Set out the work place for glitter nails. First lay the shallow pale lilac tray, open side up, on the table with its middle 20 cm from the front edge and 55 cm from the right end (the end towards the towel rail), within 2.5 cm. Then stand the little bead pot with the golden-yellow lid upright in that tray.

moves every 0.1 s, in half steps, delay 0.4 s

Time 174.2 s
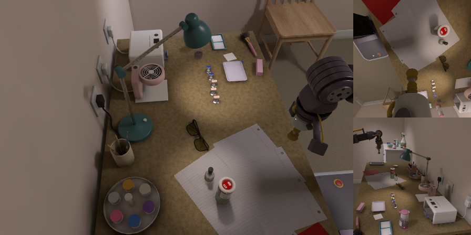C553 R565625327500600500400500494040e589583328

hold
R500504512500498500500
R501510529500494500500
R501518551500490500500
R499524569500488500500
R499530585500486500500
R501536596500482500500
R502538602500480500500
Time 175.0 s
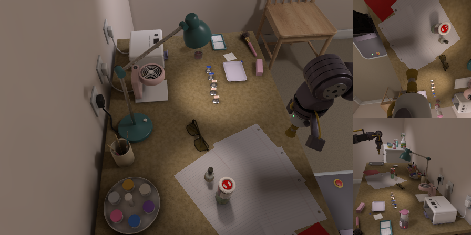C553 R565626331500600500400500491040e589584330

R499538606500480500500
R499536604502482500500
R499536606502482500500
R499538604500480500500
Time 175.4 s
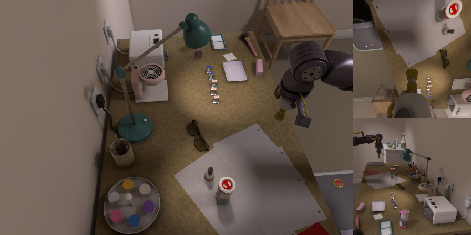C553 R564635353500600499403500477040e588592350

R499538604500480500500
R499538604502482500500
R499536606502482500500
R499536604500480500500
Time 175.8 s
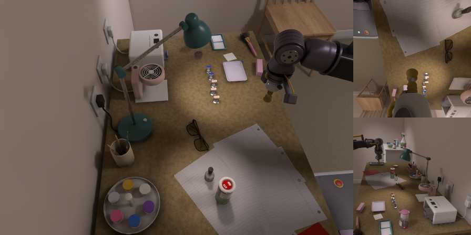C553 R563643376500600499407500464040e587598369

R501538604500480500500
R499538604502482500500
R500538602502482500500
R499536604500480500500
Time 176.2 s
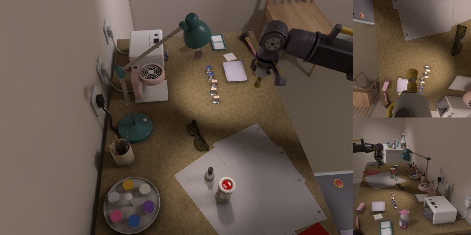C553 R563651398500600499413500450040e586605389

R501538604500480500500
R499538606500482500500
R499538604502482500500
R500544602502480500500
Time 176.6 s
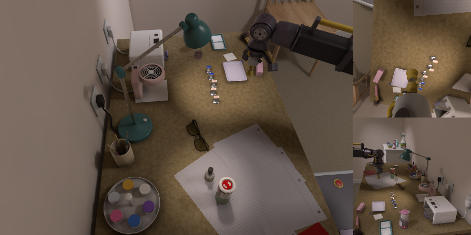C553 R562658418500600500420500440040e584611404

R501552596500480500500
R499556581500484500500
R499554559502488500500
R499546536502492500500
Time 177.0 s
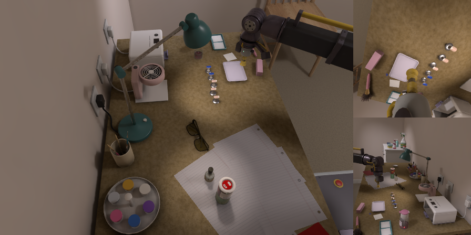C553 R562667441500600500430500429040e583618425

R500534522
R500518512
R501508504
hold
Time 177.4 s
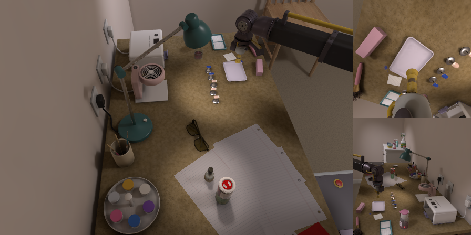C553 R561679457500600500438500421040e581628441

hold
R500502498500500500460
R500516498
R498532498
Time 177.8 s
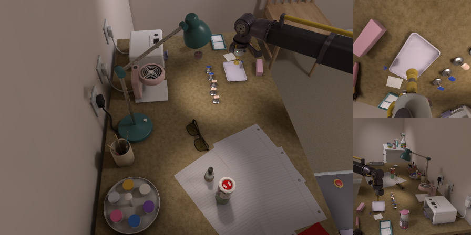C553 R561683459500600500439500421040e581633444

R498542498
R498544498
R500538500
R500528500
R500520500
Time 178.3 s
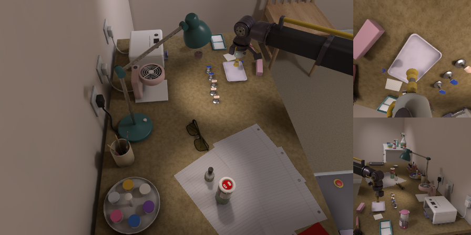C553 R561687459500600500439500421000e581638443

R500514500
hold
hold
R500492500
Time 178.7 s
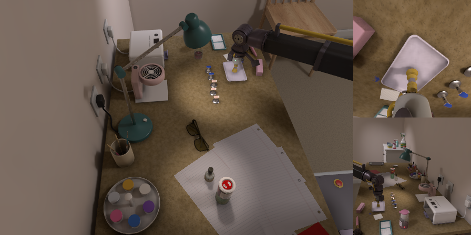C553 R561695458500600500439500421000e581644443

R500478498
R499458492
R498446479
R495452450
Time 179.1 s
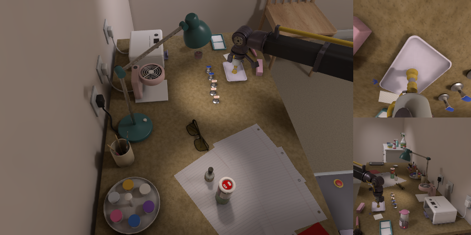C553 R561695458500600500439500421000e581644443

R492464421
R491480407
R491492405
R489500402
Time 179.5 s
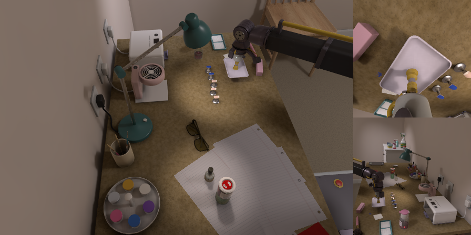C553 R560686455500600500439500421000e581637441

R488500402
R489500402
R489500404
R489508404
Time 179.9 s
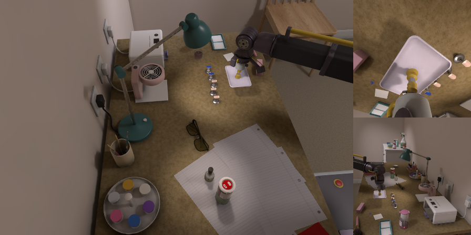C553 R559683435500600500439500421000e580633424

R490518409
R494534434
R495546460
R497546481
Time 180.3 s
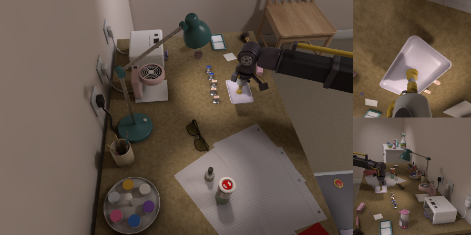C553 R557684411500600500438500421000e579633400

R499536492
R500524498
R500512500
R500506500
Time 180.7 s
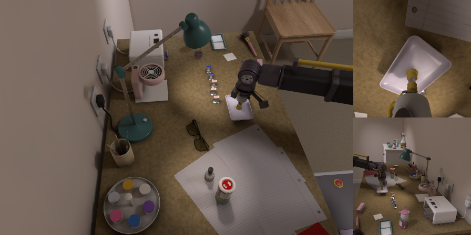C553 R556691401500600500439500421000e579639392

hold
hold
R500502500500500500530
hold
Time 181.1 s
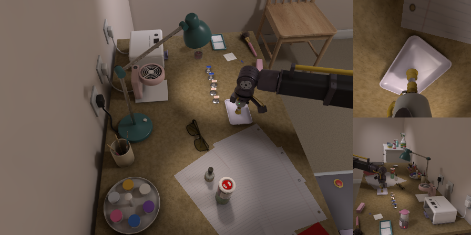C553 R556696400500600500438500421000e579644391

hold
hold
hold
hold
hold
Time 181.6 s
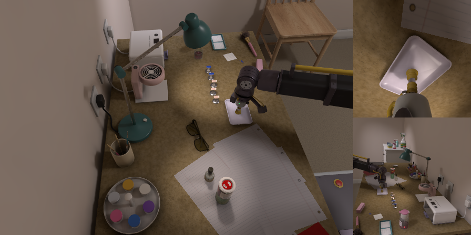C553 R556696400500600500438500421040e579644391

R500496500
R500486500
R500470500
R494452497
R484436489500498500500
R464438473500492498500
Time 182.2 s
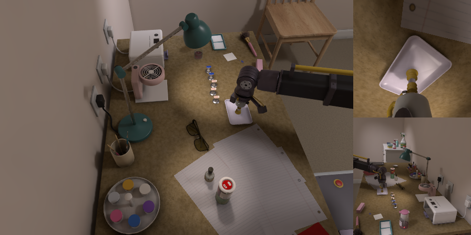C553 R556695400500600500438500421040e579643391

R441450457500486498500
R423466445500484500500
R416478438500482500500
R416488438500482500500
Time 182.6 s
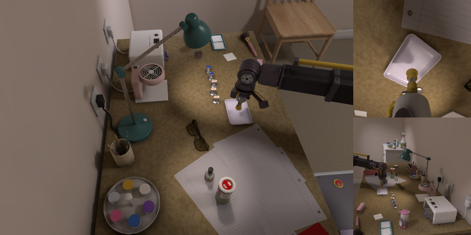C553 R553684398500600500440500420040e575632388

R416490438498482500500
R414490437498482502500
R414490437500482502500
R414490437500480500500
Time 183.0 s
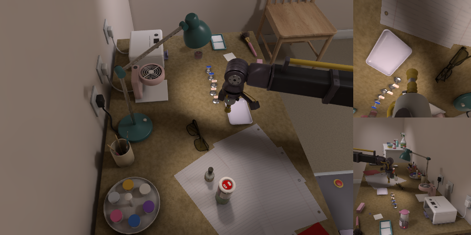C553 R539678387500600500449501414040e563628380

R418490438500482500500
R416488438500482500500
R416488438500482500500
R414490437500482500500
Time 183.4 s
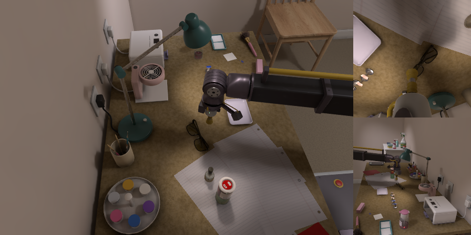C553 R518675372500600500462500407040e540626365

R416490438500482502500
R414488437500482502500
R414488437498482500500
R416490438498482500500
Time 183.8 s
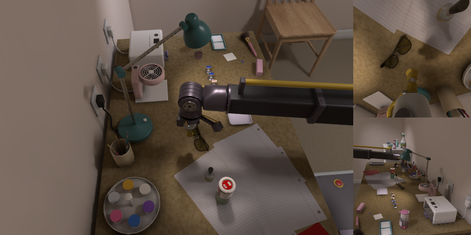C553 R500673358501600500476501403040e522624353

R417492440500482500500
R416496438500482500500
R416502438500482500500
R421508441500486502500
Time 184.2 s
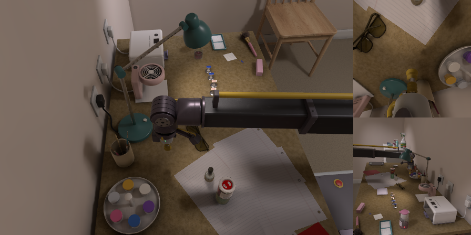C553 R484671345500600500488500401040e509622344

R435512454
R455510467
R470508476
R483506485
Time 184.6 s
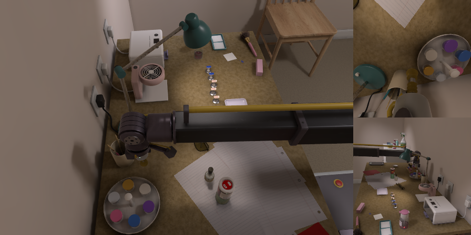C553 R466670331501600500501500400040e490622331

R493502495
hold
hold
hold
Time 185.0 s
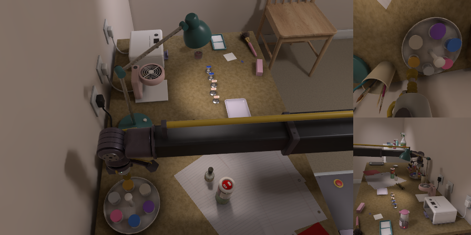C553 R454673322500600500504500400040e479624323

R500518502500500500460
R500536502
R500544500
R500544500
R500538500
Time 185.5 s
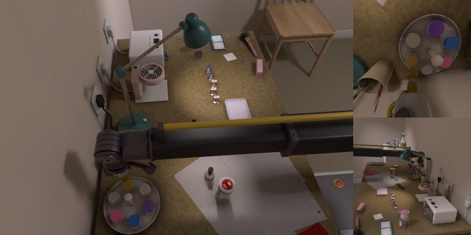C553 R454673322500600500504500400040e479624323

R500528500
R500520500
R500516500
hold
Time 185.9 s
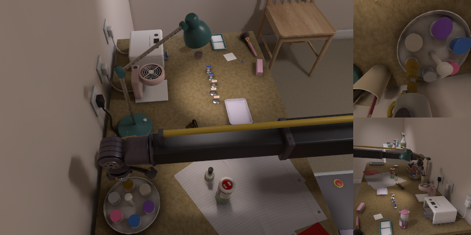C553 R454681322500600500504500400000e479632323

hold
R500494500
R502478500
R507456505
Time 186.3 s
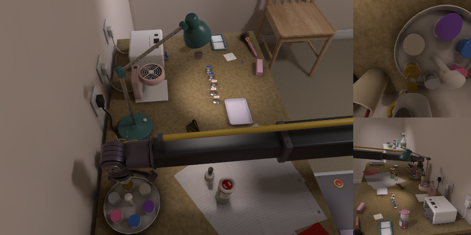C553 R454686322500600500504500400000e479636323

R518442513
R539444530
R565452546
R579474557500504500500
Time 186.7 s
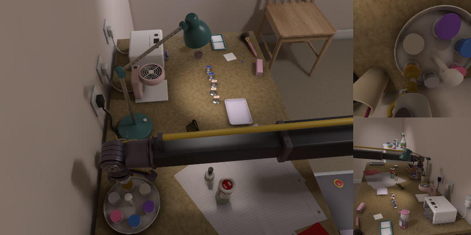C553 R454683322500600500504500400000e479632323

R586490561500510500500
R584500562500512498500
R586500563500512498500
R584502562500512500500
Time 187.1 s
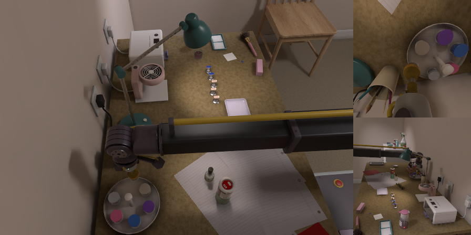C553 R461673328500600500504500400000e486625329

R584502562500512500500
R586502563500512500500
R586502563500512500500
R584502562500514500500
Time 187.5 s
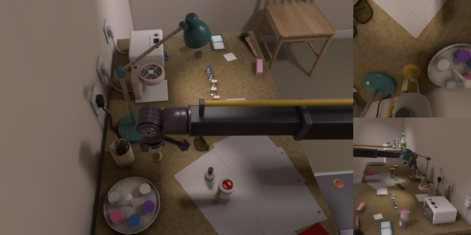C553 R482673344500600500495500400000e509624344

R584502562500514498500
R586502563502512498500
R584502560502512500500
R582502562500512500500
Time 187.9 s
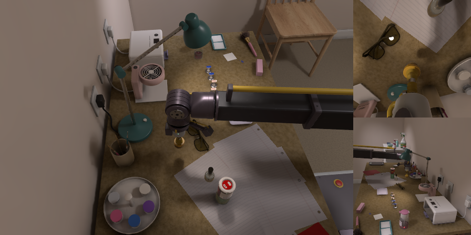C553 R498673356500600499487499401000e523624353

R584502562500512500500
R586502563500512500500
R584502560500512498500
R583502560500512498500
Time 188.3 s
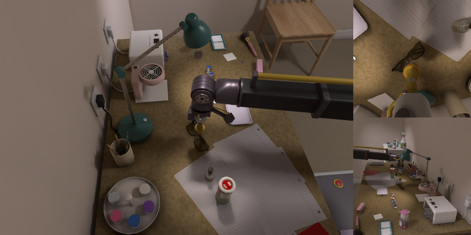C553 R518674371500600500476500403000e545625368

R584504562500512500500
R583512560
R577524555
R558540541500502498500
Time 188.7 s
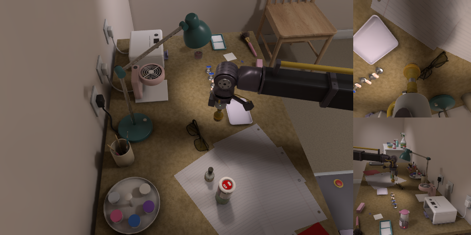C553 R536675385500600500467500406000e562626380

R534550525
R514548513
R507536505
R502524500
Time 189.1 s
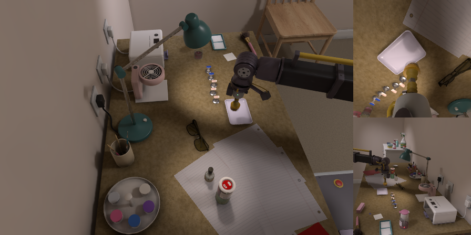C553 R551678396500600499463499407000e575628388

R500516500
hold
hold
hold
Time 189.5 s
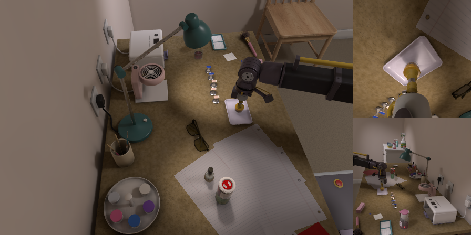C553 R556688400500600500462500407000e579638391

R498502498500500500530
hold
hold
hold
R500502500
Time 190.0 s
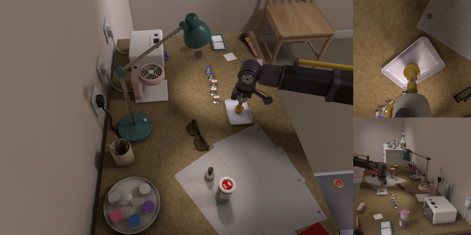C553 R556689400500600500462500407000e579638391

hold
hold
hold
R498498500
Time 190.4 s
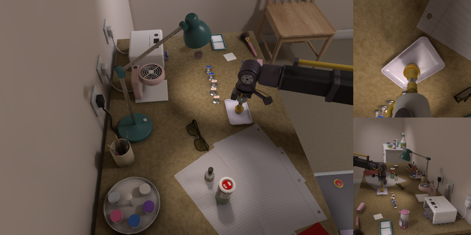C553 R556689400500600500462500407040e579638391

R498496500
R500484498
R500466498
R500444500
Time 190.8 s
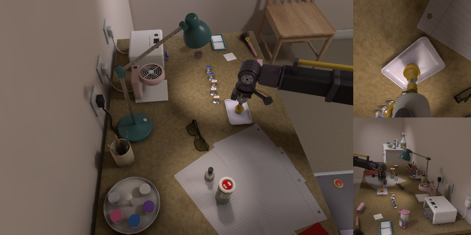C553 R556689400500600500462500407040e579638391

R500426500
R500418500
R500420500
R500444500
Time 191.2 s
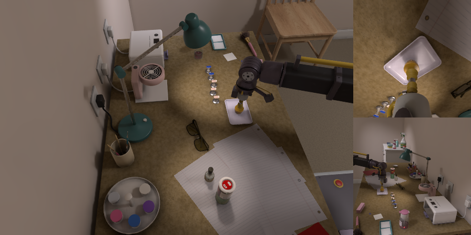C553 R556682400500600500462500407040e579632391

R502474500
hold
R500500500
hold
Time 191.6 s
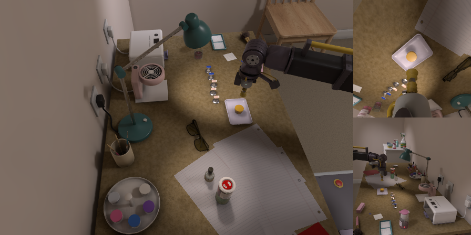C553 R556666400500600500462500407040e579618391

hold
hold
hold
hold
